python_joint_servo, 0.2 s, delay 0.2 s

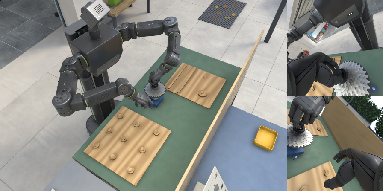R joints 101 47 -91 112 -98 60 -151, 513 -90 212, 0 0 -100, 76 65 0, 60, tips 12 3 105, 20 76 105, 5 76 105, -8 34 55, -18 33 50. L joints 104 42 -101 98 136 -75 -76, 438 97 193, 0 -2 -100, 58 81 -2, 17, tips 14 -24 104, 20 -53 105, 5 -54 105, -8 -36 47, -18 -35 43. Torso joints 716. Base. Camera 1067 -627 1259, -45 44 -78, 74 67 -4
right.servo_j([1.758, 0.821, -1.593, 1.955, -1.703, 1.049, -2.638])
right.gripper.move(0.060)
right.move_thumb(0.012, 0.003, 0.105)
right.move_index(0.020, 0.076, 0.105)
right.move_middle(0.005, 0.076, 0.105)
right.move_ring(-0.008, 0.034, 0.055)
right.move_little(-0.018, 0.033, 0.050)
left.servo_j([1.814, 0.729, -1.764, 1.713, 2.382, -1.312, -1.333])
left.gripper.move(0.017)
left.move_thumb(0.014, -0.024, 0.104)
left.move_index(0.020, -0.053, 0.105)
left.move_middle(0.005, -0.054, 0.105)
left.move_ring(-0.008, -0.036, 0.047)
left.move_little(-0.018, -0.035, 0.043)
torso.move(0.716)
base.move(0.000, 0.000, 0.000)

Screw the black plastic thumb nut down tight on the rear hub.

right.servo_j([1.757, 0.822, -1.593, 1.954, -1.703, 1.048, -2.639])
right.gripper.move(0.059)
right.move_thumb(0.013, 0.004, 0.105)
right.move_little(-0.018, 0.033, 0.049)
left.servo_j([1.816, 0.721, -1.765, 1.707, 2.387, -1.317, -1.328])
left.gripper.move(0.020)
left.move_thumb(0.014, -0.023, 0.104)
left.move_index(0.020, -0.054, 0.105)
left.move_middle(0.005, -0.055, 0.105)
